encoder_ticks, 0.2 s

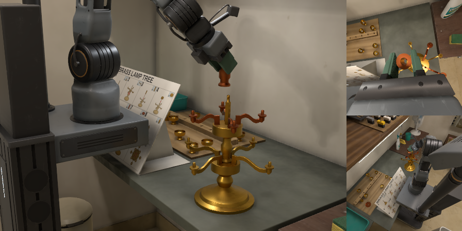R joints 73 -1 126 56 55 73, 287 -310 356, 71 1 -71, 1 -100 0, 31. Torso joints 575. Base. Camera -419 -1150 533, 53 80 -28, 84 -55 1
2881,2035,3486,2681,2676,2877,31,575,0,0,2048

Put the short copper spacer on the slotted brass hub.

2923,2082,3437,2670,2706,2855,1,575,0,0,2048
